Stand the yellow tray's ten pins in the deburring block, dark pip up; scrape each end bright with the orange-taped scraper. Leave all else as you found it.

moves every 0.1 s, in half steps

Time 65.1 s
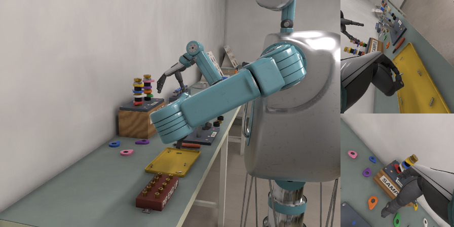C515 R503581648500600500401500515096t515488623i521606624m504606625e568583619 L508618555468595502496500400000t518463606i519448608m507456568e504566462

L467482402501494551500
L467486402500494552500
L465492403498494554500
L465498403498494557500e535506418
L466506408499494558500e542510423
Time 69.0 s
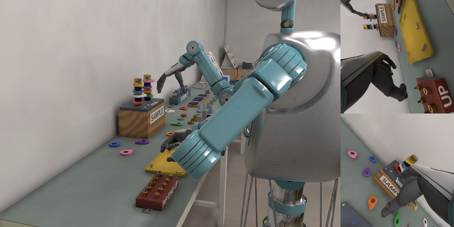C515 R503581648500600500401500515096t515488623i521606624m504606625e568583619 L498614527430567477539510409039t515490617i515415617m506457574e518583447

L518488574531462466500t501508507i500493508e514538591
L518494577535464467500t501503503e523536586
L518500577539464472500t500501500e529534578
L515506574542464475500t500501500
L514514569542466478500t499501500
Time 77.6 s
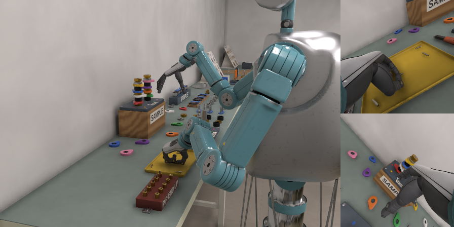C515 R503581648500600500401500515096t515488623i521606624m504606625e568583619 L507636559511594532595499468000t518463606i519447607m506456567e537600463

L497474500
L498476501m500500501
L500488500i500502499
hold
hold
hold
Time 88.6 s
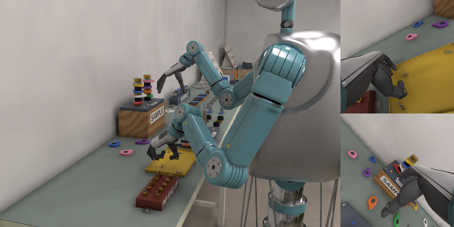C515 R503581648500600500401500515096t515488623i521606624m504606625e568583619 L496628547509596526599494490020t516479607i517431608m506457574e541602466

L489510493518500511500t501491500i500505500
L496506498i500504500
Lt501495500i500502500
Lt500504499i501503499
Lt500497497i501509496m500500497
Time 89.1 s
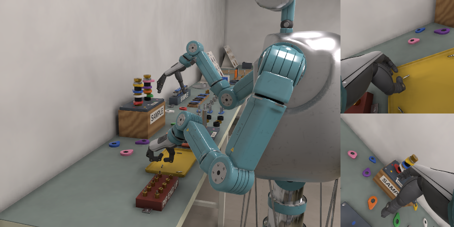C515 R502581648500600500401500515096t515488623i521606624m504606625e568583619 L494629547504594534600499490007t517470607i518438608m506457574e543603462

Lt500499500i500501500m499500500
hold
L500502503t500500501i499498501m500500501
L501512510500502500500t500499500i500498500m500500501
L501522517i500499500
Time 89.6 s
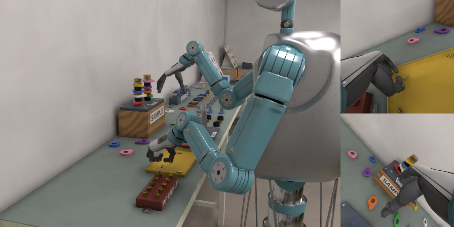C515 R503581648500600500401500515096t515488623i521606624m504606625e568583619 L494630548504594534599499490005t517468606i518440607m506457574e543603462

L501524517501502502500
L503524513
L504520507
L501516504
L500512500
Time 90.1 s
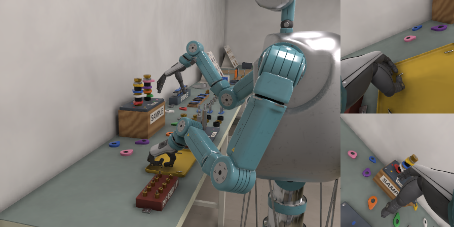C515 R503581648500600500401500515096t515488623i521606624m504606625e568583619 L494636551504594534599500489004t517467606i518439607m506457575e544603464

L500508500
hold
hold
Lt500496501i500504501
hold
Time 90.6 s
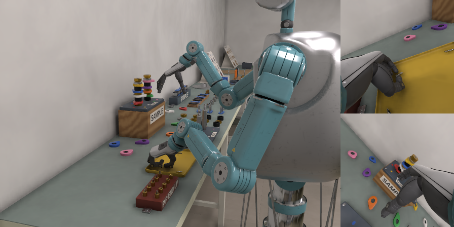C515 R503581648500600500401500515096t515488623i521606624m504606625e568583619 L494636551504594534599500489003t518466606i518441608m506457575e545604464

Lt500496500i500505500
L500504500t500497500i501506500
hold
Li501505500
Lt500498500
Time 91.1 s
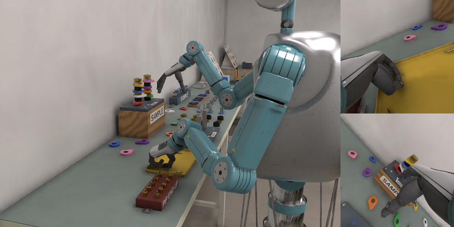C515 R503581648500600500401500515096t515488623i521606624m504606625e568583619 L494636551504594534599500489000t518463607i519447608m506457574e545604464

Lt500502500i500501500
Lt500500499i500502498m500500499
Lt500499498i500504497m500500497
Li500503498
Lt500497499i500504499m500500497
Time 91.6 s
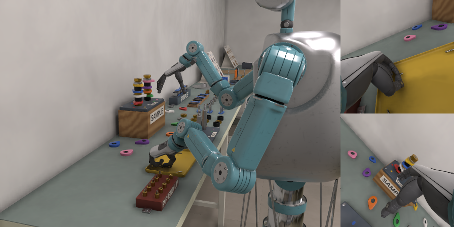C515 R503581648500600500401500515096t515488623i521606624m504606625e568583619 L494636551504594534599500489000t518464606i519448608m506457572e545604464

Lm500500497
Lm500500497
Li501503498m500500497
L502500499m500500497
L502492499m500500497
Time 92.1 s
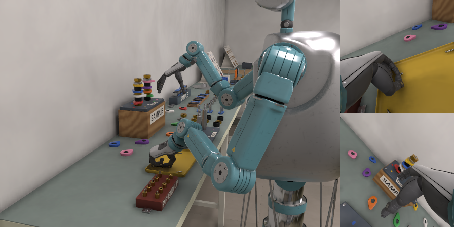C515 R503581648500600500401500515096t515488623i521606624m504606625e568583619 L494636551504594534599500489000t518463606i519448608m506457567e545604464

L500482500t500498499i500502499m500499498
L500474500m500499500
L501478502m500500501
L500488500
hold
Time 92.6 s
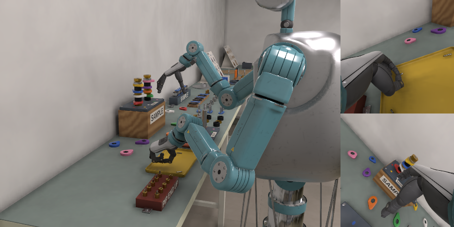C515 R503581648500600500401500515096t515488623i521606624m504606625e568583619 L494632551504594534599500489000t518463606i519448608m506456567e544603464

hold
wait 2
L500488497493504501500
L499478493486508502500
L499470483474514504500
L501470473464522507500
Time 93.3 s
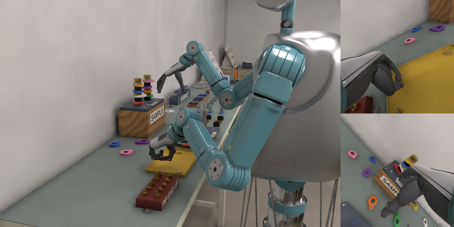C515 R503581648500600500401500515096t515488623i521606624m504606625e568583619 L494628548504597524599500483000t518463606i519448608m506456567e540602465

L501468457457526511500e452474493
L503468445454526513500e452472483
L503468432452528514500
L502470425452528517500
L502474419454528520500
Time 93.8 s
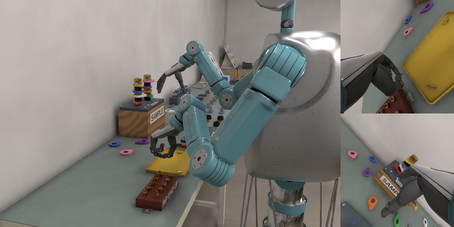C515 R503581648500600500401500515096t515488623i521606624m504606625e568583619 L494620532492598483591501459000t518463606i519448608m506456567e529595460

L503478414456528522500
L503482411455528525500
L504486412457528526500
L504492415459526529500
L504498418461526531500e498466426
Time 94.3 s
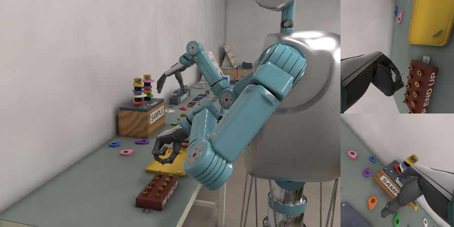C515 R503581648500600500401500515096t515488623i521606624m504606625e568583619 L494615507461580453578501437000t518463606i519448608m506456567e526588443

L503504424462528532500
L503510432464528535500
L503516445467526536500
L502520456472524535500
L503522469478518527500
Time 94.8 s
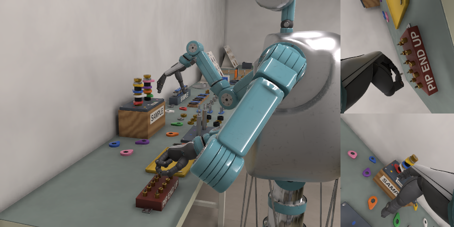C515 R503581648500600500401500515096t515488623i521606624m504606625e568583619 L493616491429546447560500420000t518463606i519448608m506456567e529581426

L502522480486514520500
L502518490492508512500
L500516494
hold
L498504501500500500500
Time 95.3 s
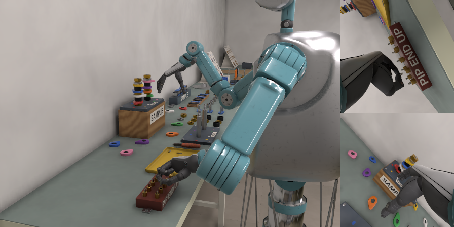C515 R503581648500600500401500515096t515488623i521606624m504606625e568583619 L493620488421535449554500416000t518463606i519448608m506456567e531581424

hold
L500500500
hold
hold
L500506500
L502512499
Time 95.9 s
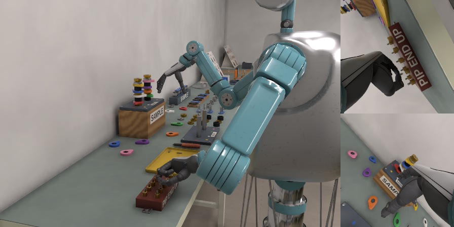C515 R503581648500600500401500515096t515488623i521606624m504606625e568583619 L493621488421534449554500416000t518463606i519448608m506456567e531581424

L503512500
L502510499
L500508500
L500506500
L500506500
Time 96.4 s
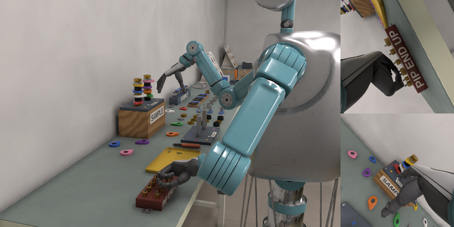C515 R503581648500600500401500515096t515488623i521606624m504606625e568583619 L494623488421534449554500416000t518463606i519448608m506456567e532582424

L500508500
hold
hold
hold
L500500500500502500500t500499499i500501499
L500500500500504500500t500500499i500501500
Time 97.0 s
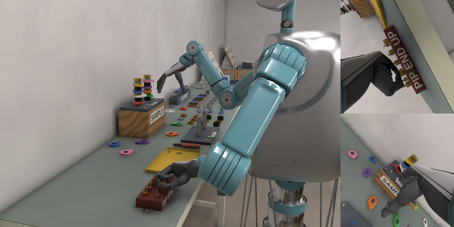C515 R503581648500600500401500515096t515488623i521606624m504606625e568583619 L494624488421534449554500416000t518464606i519448608m506456567e532582424

L500500500500504500500t500501500i500499500
L500498500t500502500i500498500
L504486505502500496500t500503500i500497500e492492499
L508472509505498490500t500506502i499492500m500500502e488490502
L514462520510500478500t499510502i498487500m500501503
